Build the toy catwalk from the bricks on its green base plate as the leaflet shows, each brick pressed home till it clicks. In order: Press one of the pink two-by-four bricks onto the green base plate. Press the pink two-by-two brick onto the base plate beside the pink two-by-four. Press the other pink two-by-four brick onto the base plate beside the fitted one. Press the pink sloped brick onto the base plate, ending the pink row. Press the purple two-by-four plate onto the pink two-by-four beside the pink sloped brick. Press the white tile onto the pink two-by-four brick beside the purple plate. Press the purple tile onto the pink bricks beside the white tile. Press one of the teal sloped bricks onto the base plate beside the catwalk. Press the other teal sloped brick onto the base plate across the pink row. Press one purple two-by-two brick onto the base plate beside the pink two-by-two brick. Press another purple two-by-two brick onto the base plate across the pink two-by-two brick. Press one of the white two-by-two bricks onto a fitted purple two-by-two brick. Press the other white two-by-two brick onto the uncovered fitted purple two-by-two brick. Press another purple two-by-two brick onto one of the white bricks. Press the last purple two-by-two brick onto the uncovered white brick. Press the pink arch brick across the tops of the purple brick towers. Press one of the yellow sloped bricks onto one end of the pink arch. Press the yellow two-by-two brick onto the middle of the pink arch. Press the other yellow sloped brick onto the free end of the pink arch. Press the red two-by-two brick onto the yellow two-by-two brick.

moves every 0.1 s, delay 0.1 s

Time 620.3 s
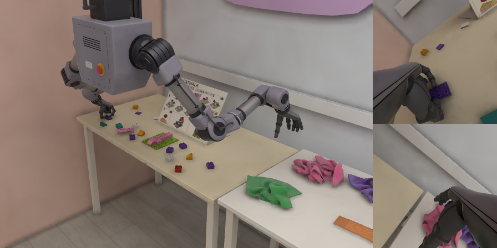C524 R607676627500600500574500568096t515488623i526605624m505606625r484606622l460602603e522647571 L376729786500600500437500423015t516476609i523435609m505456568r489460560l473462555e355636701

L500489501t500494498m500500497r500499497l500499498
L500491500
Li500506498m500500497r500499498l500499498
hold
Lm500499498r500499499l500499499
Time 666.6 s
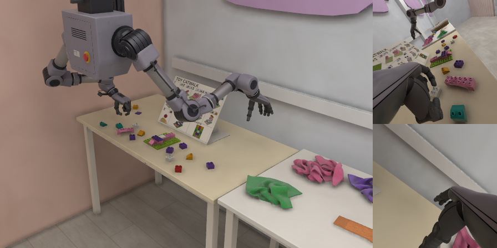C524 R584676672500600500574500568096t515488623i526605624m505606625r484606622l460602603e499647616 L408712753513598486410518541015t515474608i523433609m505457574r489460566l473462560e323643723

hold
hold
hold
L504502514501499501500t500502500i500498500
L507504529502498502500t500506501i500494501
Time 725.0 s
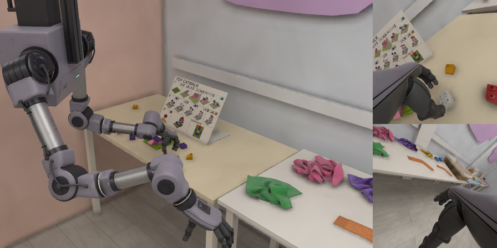C524 R512676452500600500600500491096t515488623i526605624m505606625r484606622l460602603e413647477 L478718656500600501434500425049t515485624i523421625m505421625r489460566l473463560e380663633

hold
hold
hold
hold
L499507499t500497500i500503500m500503500
L499515498500501500500t500495500i500505500m500504500
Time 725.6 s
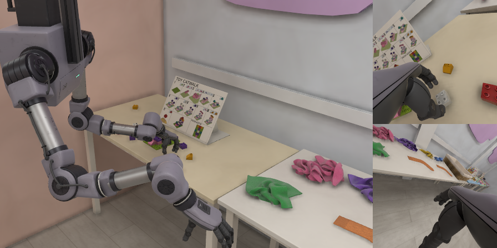C524 R512676452500600500600500491096t515488623i526605624m505606625r484606622l460602603e413647477 L479718655500600500434500425049t515485624i523421625m505421625r489460566l473463560e380663632

L499516498m500504500
L500511499t500496500i500505500m500504500
L500506500t500497500i500505500m500504500
Lt500497500i500505500m500504500
Lt500497500i500505500m500504500
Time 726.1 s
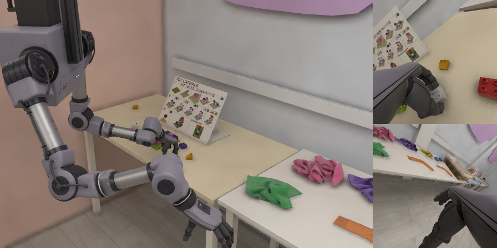C524 R512676452500600500600500491096t515488623i526605624m505606625r484606622l460602603e413647477 L478724655500600500433500426036t515479624i523429625m505427625r489460566l473463560e381663631

Lt500497500i500505500m500504500
Lt500496500i500505500m500504500
Lt500501500i500500499m500504500
Lm500504500
Lt501486497i499508498m500504498r500500499l500500499
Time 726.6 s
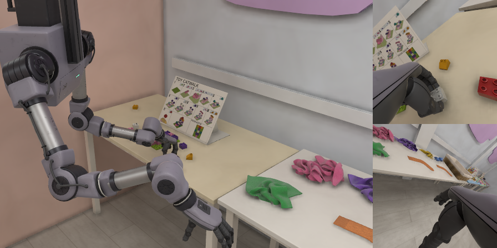C524 R512676452500600500600500491096t515488623i526605624m505606625r484606622l460602603e413647477 L478724655500600500433500426029t515478624i522433626m505433625r489460566l473463560e381663631

L500498500t503471492i499514497m500509496r500500497l500500497
L500488500t504462485i498519494m500514493
L500477500t504465486m500515493r500500497l500500497
L501470500t505465486i498521493m500517493r500500497l500500498
L501468500l500500498
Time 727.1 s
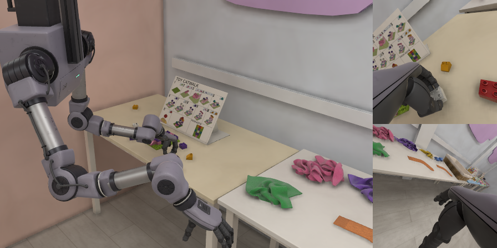C524 R512676452500600500600500491096t515488623i526605624m505606625r484606622l460602603e413647477 L478720655500600500433500426025t514474624i522434625m505434625r489460563l473463556e380663632

L500471500r500500497l500500498
L500478500
L500488500m500516493r500499497l500499498
L500496500
hold
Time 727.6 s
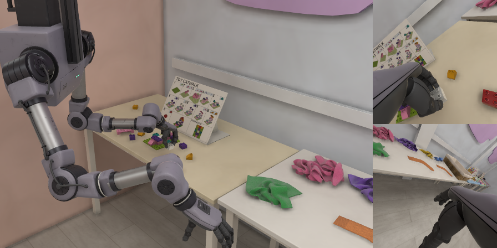C524 R512676452500600500600500491096t515488623i526605624m505606625r484606622l460602603e413647477 L478707655500600500433500426025t514475624i522434625m505434625r489460559l473462553e380663632

L500500500r500499499l500499499
B500500501
B501501509
Lr500499499l500499499 B503503523
B506506539
B509508553
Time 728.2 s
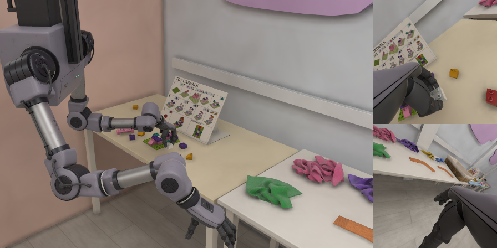C524 R515676456500600500600500494096t515488623i526605624m505606625r484606622l460602603e416647479 L476707658500600500435500424025t514475624i522434625m505434625r488458556l472461552e379663633

B511509564
B511509571
B511509572
B511509569
B510509562
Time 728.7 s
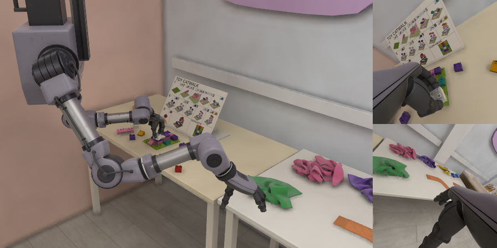C524 R543676495500600500599500516096t515488623i526605624m505606625r484606622l460602603e441647495 L460707683500600500454500411025t514474624i522434625m505434625r488458556l472460551e370663637

B508507552
B506505537
B503502520
hold
hold
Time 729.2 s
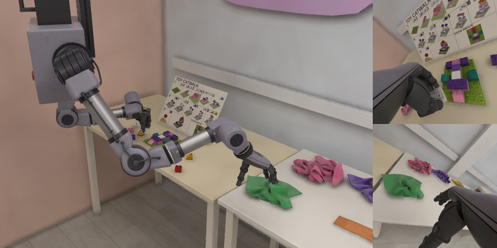C524 R557676528500600500595500532096t515488623i526605624m505606625r484606622l460602603e457647511 L444707699500600500469500405025t514475624i522434625m505434625r488458556l472460551e363663638

hold
hold
hold
L511501509500506500500
L522503519500512500500
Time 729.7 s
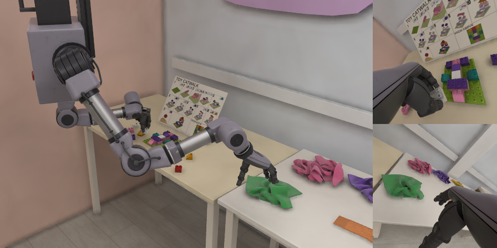C524 R557676527500600500595500532096t515488623i526605624m505606625r484606622l460602603e457647510 L444707699500600500469500405025t514475624i522434625m505434625r488458556l472460551e363663638

L530503527500516500500
L533504529500518499500
L534505529500519499500
L534506529500519499500
L532508528500518499500
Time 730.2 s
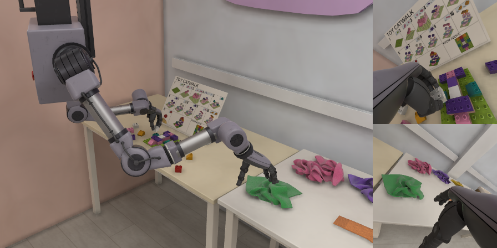C524 R557676527500600500595500532096t515488623i526605624m505606625r484606622l460602603e457648510 L459709711500600500444500417025t514475624i522434626m505434625r488458556l472460551e372662653

L530510526500517499500
L523512520500513500500
L517513514500509500500t506465486i498522492m500516494
L508509507500505499500
L502503502
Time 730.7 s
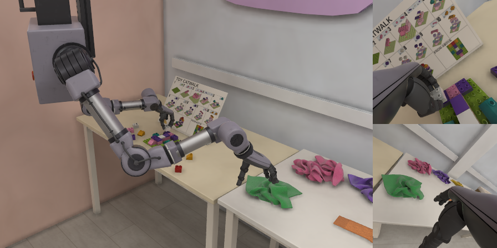C524 R557676527500600500595500532096t515488623i526605624m505606625r484606622l460602603e457648510 L472715723500600499425500434025t514475624i522435625m505434625r488458556l472460551e385658664

L499501500
hold
hold
L499502498
L498505497500499499500
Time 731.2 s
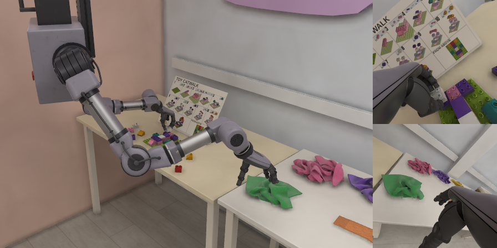C524 R557676527500600500595500532096t515488623i526605624m505606625r484606622l460602603e457647510 L473716723501600499423501436025t515475624i522435625m505434625r488458556l472460551e386658664

L498505497
L499504499
L499502501
L499502501
L499502500
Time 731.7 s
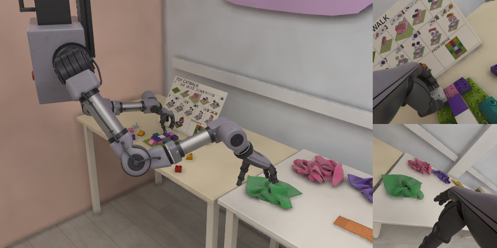C524 R557676527500600500595500532096t515488623i526605624m505606625r484606622l460602603e457647510 L473717723502600499424501435025t515475624i522435625m505434625r488458556l472460551e385659664

L500502498
L501502499
hold
hold
L499503499
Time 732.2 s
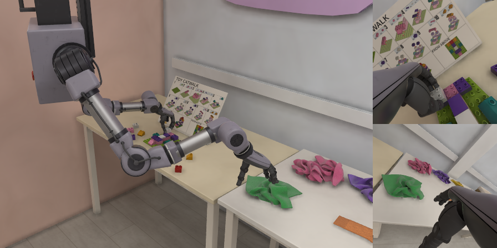C524 R557676527500600500595500532096t515488623i526605624m505606625r484606622l460602603e457647510 L473717723502600499424501435025t515475624i522435625m505434625r488458556l472460551e385659663

L498506499
L497508498
L496510497
L496511496
hold
Lt504464486i498519493m500516493
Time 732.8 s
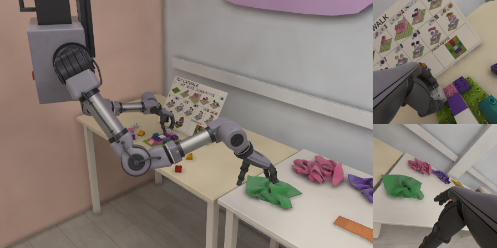C524 R558676527500600500595500532096t515488623i526605624m505606625r484606622l460602603e457647510 L473718723503600500424502435025t515475624i522435625m505434625r488458556l472460551e385659663

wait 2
L497507498t502481495i499510497m500508497
L498504499t501500500i500500501m500501500
L499503500499500501500t500501500i500499500m500499500
L500501500
Lt500500499
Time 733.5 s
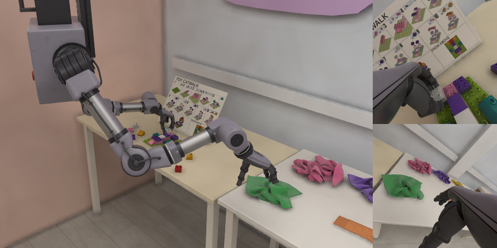C524 R557676527500600500595500532096t515488623i526605624m505606625r484606622l460602603e457648510 L473718723502600499424501435029t514477624i522433626m505433625r488458556l472460551e385659663

L500497501t500501500i500499500m500499500
L498486502500501500500t500504500i500495500m500495500
L494476504t501507500i501491500m500491500r500502505l500501504
L480479513500504500500t501508500i501490500m500490500r500503506
L465489521500508500500t500505500m500494500r500502506l500501505
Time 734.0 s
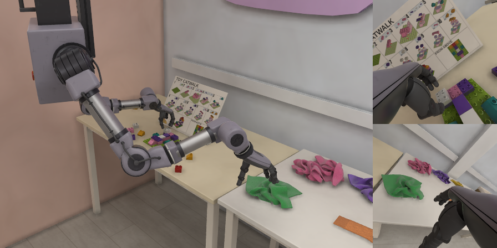C524 R557676527500600500595500532096t515488623i526605624m505606625r484606622l460602603e457647510 L471712724502600499423501436042t515483624i523426626m505426625r488459559l472461553e383658665

L454496528500510501500t500502500r500500505l500501504
L453500528500510501500r500500504l500501504
L455503527500510500500t500499500
L454504528500510500500
L455506528500509501500
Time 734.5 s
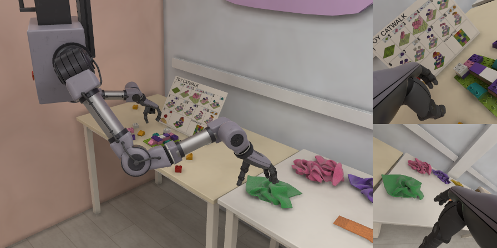C524 R557676527500600500595500532096t515488623i526605624m505606625r484606622l460602603e457647510 L448711738501600500413501451049t515485624i523421626m505422625r489460565l473462559e360649682

L456508527500509501500
L460510525500509500500
L466510521500507500500
L474511515500505500500
L482512510500503500500
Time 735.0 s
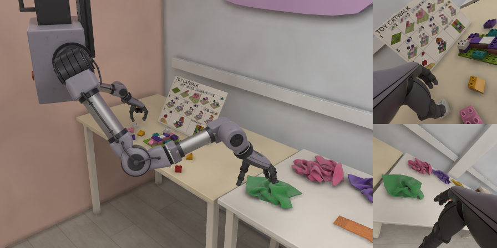C524 R557676527500600500595500532096t515488623i526605624m505606625r484606622l460602603e457647510 L428715751500600500407500464048t515485624i523421626m505422625r489460566l473462559e348636694

L490508505
L497503502
hold
hold
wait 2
L501500499
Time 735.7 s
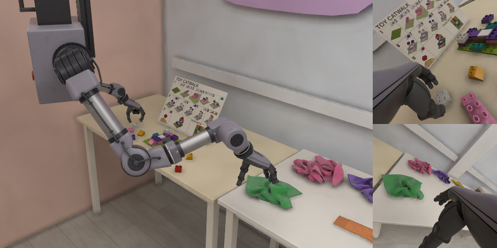C524 R557676527500600500595500532096t515488623i526605624m505606625r484606622l460602603e457647510 L424718753500600500406500466048t515485624i523421626m505422625r489460566l473462559e348634695

hold
hold
hold
L500508500t500498500i500502500m500502500
L500515499t500495500i500505500m500505500
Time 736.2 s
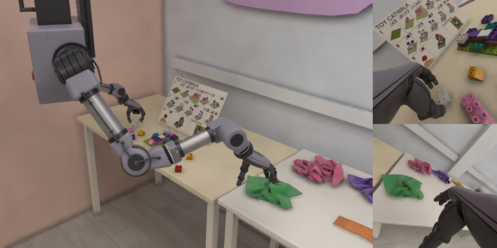C524 R557676527500600500595500532096t515488623i526605624m505606625r484606622l460602603e457647510 L424718752500600500406500466048t515485624i523421626m505422625r489460566l473462559e348634695

L501516499i499506500
L500512500t500496500i499506500m500505500
L500506501t500496500i499506500m500505500
Li499506500m500505500
Lt500496500i499506500m500505500
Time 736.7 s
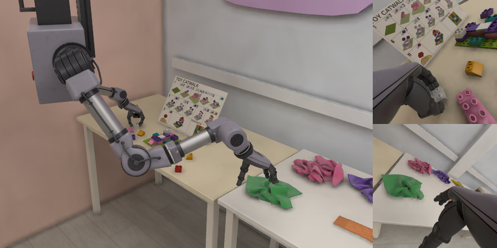C524 R557676527500600500595500532096t515488623i526605624m505606625r484606622l460602603e457647510 L424724752500600500406500466034t515479624i522430626m505429625r489460566l473462559e352639693

Lt500496500i499506500m500505500
Lt500501500i500502499m500505500
Lt500499500i500503499m500501500
Lt501484497i499508498m500505498r500499499l500500499
L500500500500501500500t503470491i499514496m500511495r500500497l500500497
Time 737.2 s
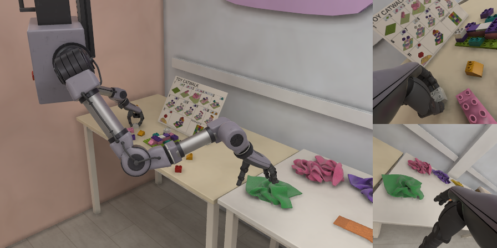C524 R557676527500600500595500532096t515488623i526605624m505606625r484606622l460602603e457647510 L424724752500600500406500466029t515479625i522435625m505434626r489460566l473462559e352639693

Lt504462485i498519493m500516492
Lt504464486r500500497l500500498
Lt504464486i498521493m500517493r500500497l500500498
Ll500500498
Lr500500497l500500498
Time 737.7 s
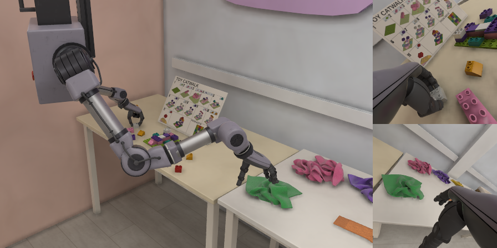C524 R557676527500600500595500532096t515488623i526605624m505606625r484606622l460602603e457647510 L424724752500600500406500466025t514475624i522435626m505435625r489460561l473462555e352639693

L499500501
Lt505464485m500517492r500499497l500499498
hold
hold
L507489495500498500500i498521492r500499499l500499498
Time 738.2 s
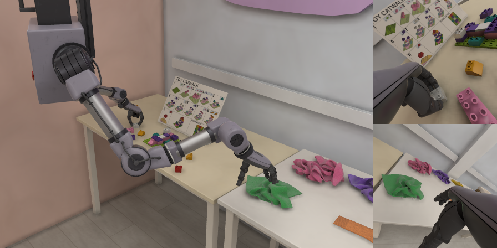C524 R557676527500600500595500532096t515488623i526605624m505606625r484606622l460602603e457647510 L424724753500600500406500467025t514475624i522435626m505434625r488459557l473461553e352638693

L515479489500497500500
L527476481500495500500
L537479474500493500500t506464486r500499499l500499500
L544481469500491500500
L545483469500491500500
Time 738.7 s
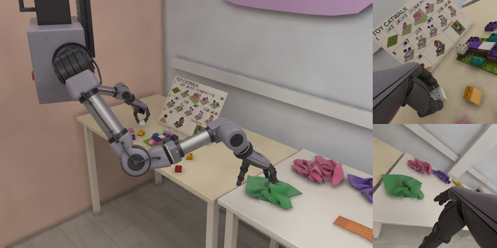C524 R557676527500600500595500532096t515488623i526605624m505606625r484606622l460602603e457647510 L436714744500600500409500458025t515475624i522435626m505435625r488458556l472460551e350640690

L545486469500491500500
L546488469500492500500
L547490467499492499500
L546492468499492499500
L545496468500492500500
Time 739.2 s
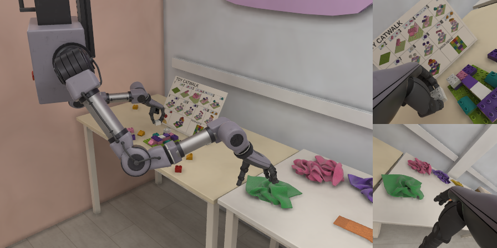C524 R557676527500600500595500532096t515488623i526605624m505606625r484606622l460602603e457648510 L460708727501600499417500445025t515475624i522435626m505435625r488457555l472460551e367654675

L545500468500492500500
L542508471500492500500
L534514477500493500500
L523519484
L513520490500498500500
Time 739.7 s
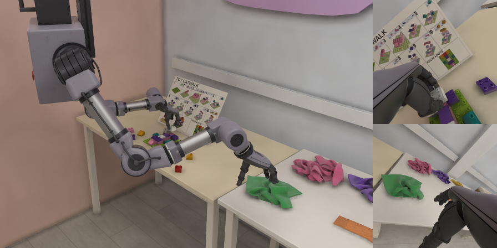C524 R557676527500600500595500532096t515488623i526605624m505606625r484606622l460602603e457648510 L481711712501600499425500434025t515475624i522435626m505435625r488457555l472460551e390660657

L504513496
L501505499
hold
hold
L499502499501500500500
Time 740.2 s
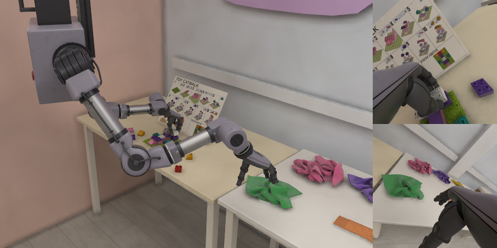C524 R557676527500600500595500532096t515488623i526605624m505606625r484606622l460602603e457647510 L483715711501600499426500433025t515475624i522435626m505435625r488457555l472460551e394659654

L499505499501501499500
L499505499
L500503501
L500502502
L499501501
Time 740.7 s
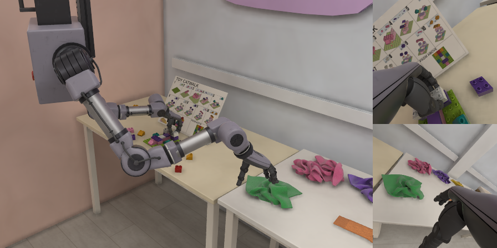C524 R557676527500600500595500532096t515488623i526605624m505606625r484606622l460602603e457647510 L483717711502600500425501434025t515475624i522435626m505435625r488457555l472460551e394660654

L499501499
L499501497
L501501498
L502502500
L501502501
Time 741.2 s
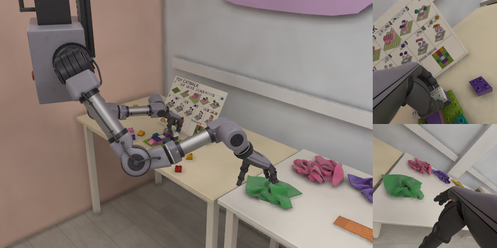C524 R557676527500600500595500532096t515488623i526605624m505606625r484606622l460602603e457647510 L483717710502600500425501434025t515475624i522435626m505435625r488457555l472460551e394660654

L499502501
L497505499
L496507498
L495510498
L495512497
